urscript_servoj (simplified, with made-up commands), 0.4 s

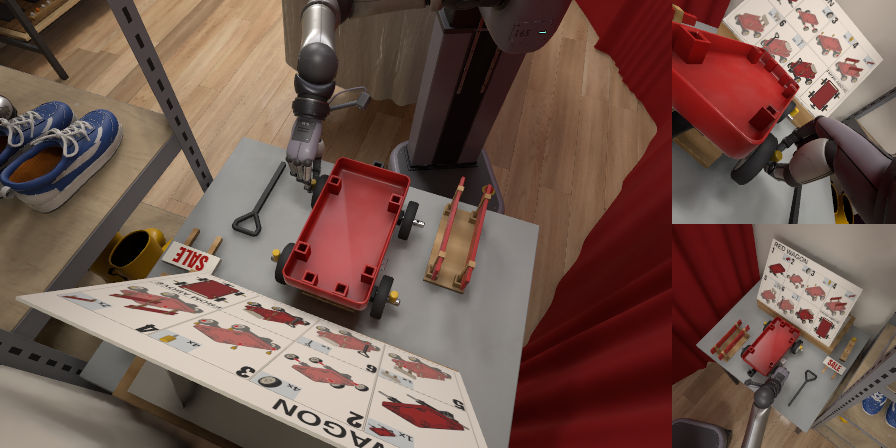R joints 138 106 54 101 67 56 -153, 459 -497 74, 22 4 -98, 89 -41 18, 9, tips 13 24 104, 13 54 106, 5 37 55, -9 35 48. Torso joints 649. Base. Camera 898 -479 653, -51 3 -86, 6 100 0
servoj([2.4005, 1.8549, 0.9460, 1.7630, 1.1684, 0.9796, -2.6736])
rq_move(228)
set_thumb([0.013, 0.024, 0.104])
set_index([0.013, 0.054, 0.106])
set_middle([0.005, 0.037, 0.055])
set_ring([-0.009, 0.035, 0.048])
set_torso([0.649])
set_base([0.000, 0.000, 0.0000])

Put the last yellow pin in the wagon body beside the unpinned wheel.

servoj([2.4175, 1.8361, 0.9880, 1.7592, 1.1912, 1.0364, -2.6832])
rq_move(217)
set_thumb([0.012, 0.022, 0.104])
set_index([0.012, 0.057, 0.106])
set_middle([0.006, 0.036, 0.060])
set_ring([-0.009, 0.034, 0.055])
set_base([0.000, 0.000, -0.0001])
